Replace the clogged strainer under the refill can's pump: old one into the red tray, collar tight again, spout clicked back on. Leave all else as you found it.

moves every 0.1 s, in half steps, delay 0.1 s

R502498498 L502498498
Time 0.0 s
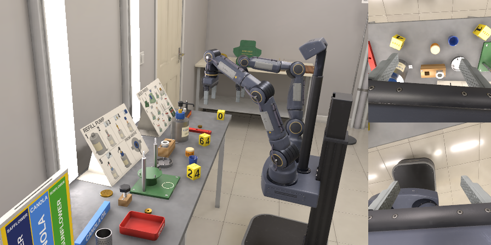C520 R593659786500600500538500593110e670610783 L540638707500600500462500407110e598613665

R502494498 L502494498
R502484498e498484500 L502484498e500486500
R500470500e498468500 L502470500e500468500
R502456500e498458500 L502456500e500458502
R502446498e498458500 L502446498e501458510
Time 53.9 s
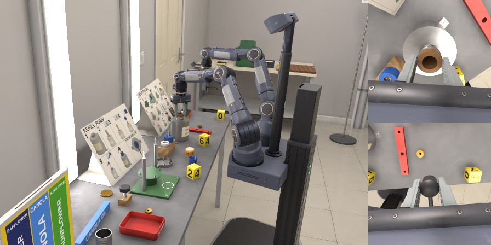C520 R540655823500600500524500597031e611592789 L502680766500600500591500540043e558605713

L502488496500500500490
L500468496502500500490
L500438496
L500410496500500500500
L506416472
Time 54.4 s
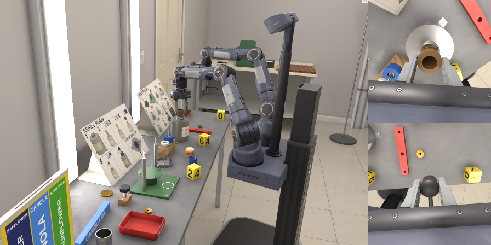C520 R540655823500600500524500597031e611592789 L502671766500600500592500540043e558603712

L514446431e532450459
L523480400
L526504390
L524518384
L520520383
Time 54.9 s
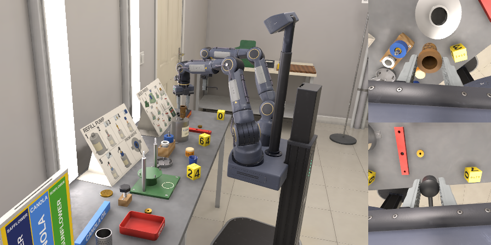C520 R540654823500600500524500597031e611592789 L506663746500600500591500540043e566590699

L516518383
L512516385
L504514386
L498510383
L494506385
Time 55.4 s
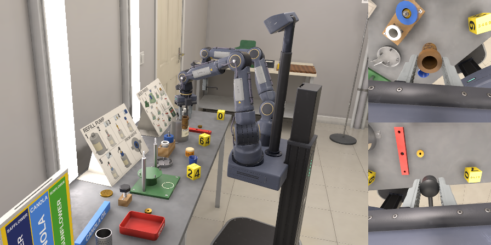C520 R540655823500600500524500597031e611592789 L509668715500600500591500540043e571580679

L488504385
L482502382
L480498386
L478498386
L478498386
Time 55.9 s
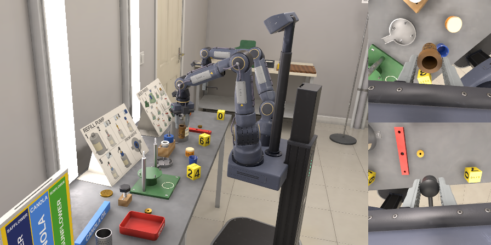C520 R540654823500600500524500597031e611592789 L504669685500600500591499540043e569576659

L480498388
L480498386
L478498384
L478498384
L478498386
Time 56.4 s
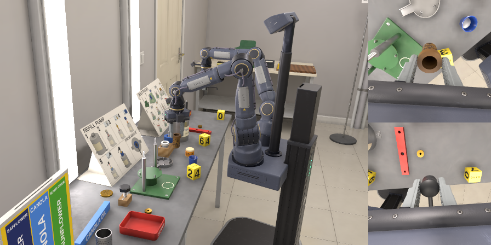C520 R540654823500600500524500597031e611592789 L498669655500600500591499540043e568577641

L480498388
L480498386
L478498388
L478498388
L478500386
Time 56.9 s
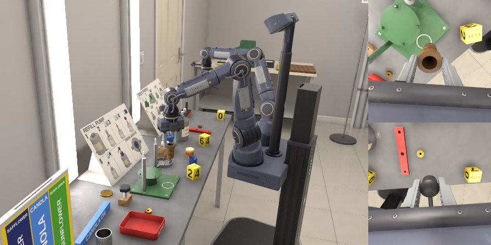C520 R540654823500600500524500597031e611592789 L492669626501600500591499540043e563578639

L480500386
L480500386
L480498386
L480498384
L480500384
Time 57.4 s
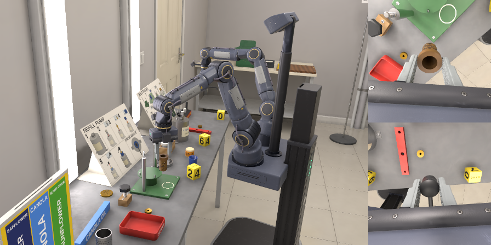C520 R540654823500600500524500597031e611592789 L485669596501600500592499540043e545584643

L480500386
L480498386
L480498382
L480502384
L482508388
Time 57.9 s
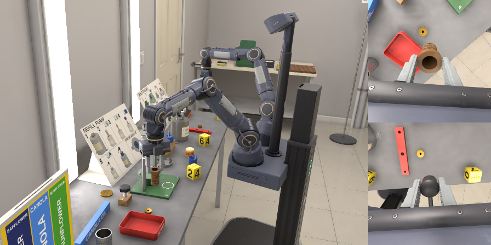C520 R540654823500600500524500597031e611592789 L479669566501600500592499540043e527600630

L485530398
L489564421
L492582449
L496580478
L501556494
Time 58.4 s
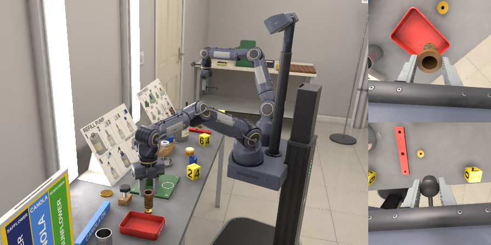C520 R540654823500600500524500597031e611592789 L475683545501600500592499540043e520622610

L502524500
hold
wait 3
L504496502
L504496504
hold
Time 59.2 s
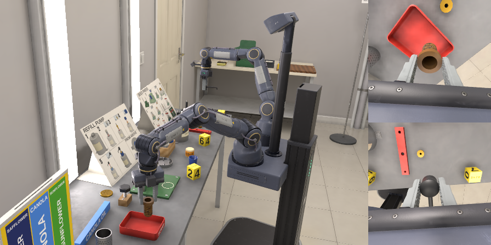C520 R540654823500600500524500597031e611592789 L475689545500600500592500540043e519624610

hold
hold
L504520500
L502542502
L502554502
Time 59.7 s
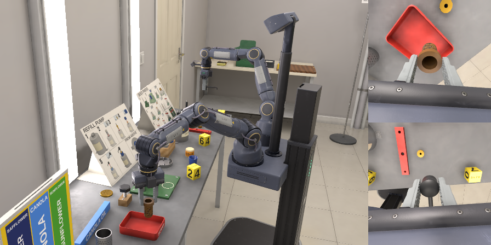C520 R540654823500600500524500597031e611592789 L475692545500600500592500540043e519624610

L502552500e486524503
L502542500
L502528502
L502510502
hold
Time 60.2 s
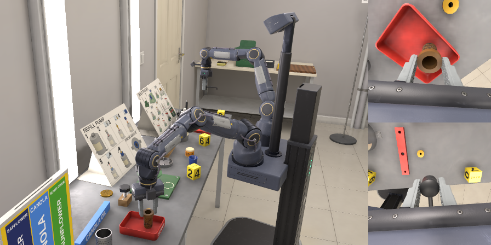C520 R540654823500600500524500597031e611593789 L475703546500600500592500540043e516629610

hold
hold
L502498500500500500519
hold
hold
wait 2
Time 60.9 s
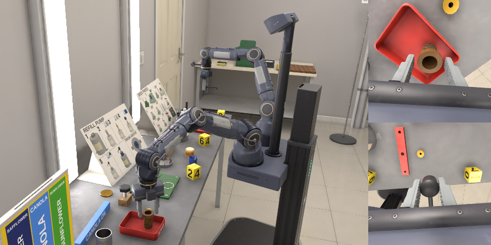C520 R540654823500600500524500597031e611593789 L475703546500600500592500540060e516629610

hold
L502480500
L502452500
L507426513
L511412533
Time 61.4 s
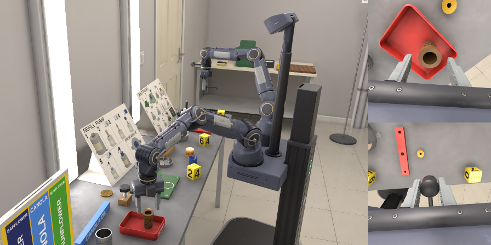C520 R540654823500600500524500597031e611593789 L475697546500600500592500540062e517627610

L517422560
L525448586
L531478605
L532492611
L532496611e540430576
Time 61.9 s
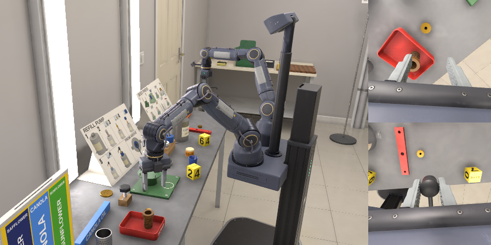C520 R540654823500600500524500597031e611593789 L481684566500600500592500540062e523606626

L532498611
L533498609
L533498609
L532498611
L531498609
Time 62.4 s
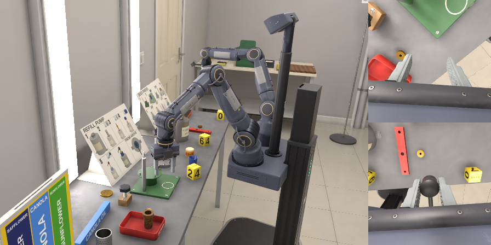C520 R540654823500600500524500597031e611593789 L489683595500600500591500540062e537589642

L530498611
L532498613e562470523
L532498611
L531498609
L530498611
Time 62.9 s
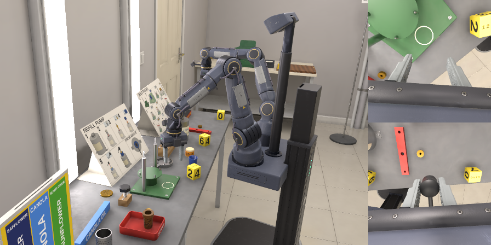C520 R540654823500600500524500597031e610593789 L497683624500600500591500541062e554580648

L530498611
L530498611
L531498609
L527498611
L519500610
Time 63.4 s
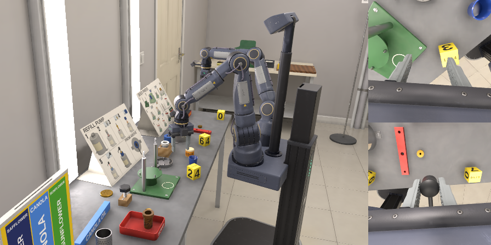C520 R540654823500600500524500597031e610593789 L505683653500600499591500541062e566577658

L508500613
L494498612
L477498608
L463500605
L449500600
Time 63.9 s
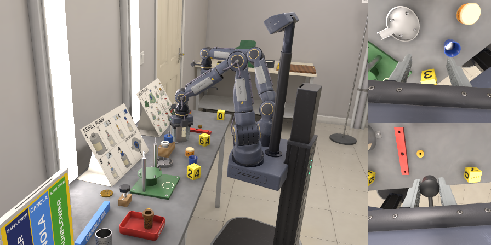C520 R540654823500600500524500597031e611592789 L503683682500600499591500541062e568579676

L438498595
L430504588
L429516582
L440540567
L460572543
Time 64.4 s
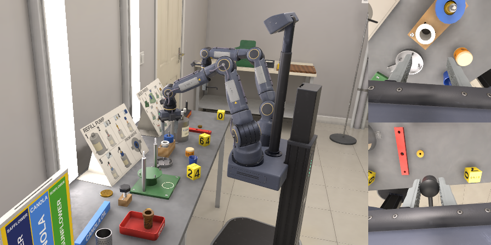C520 R540655823500600500524500597031e611592789 L487686706501600499591500541062e557590693

L480582518
L492570505
L498542498
L500520496
hold
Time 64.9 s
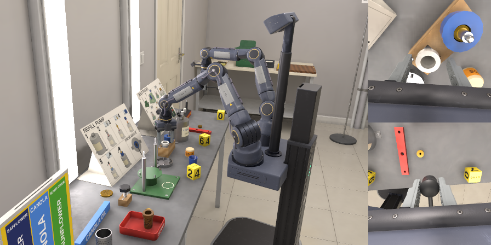C520 R540654823500600500524500597031e611592789 L483702711501600500591500541062e547599701

L500498498
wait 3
L500500496
L498500496
hold
hold
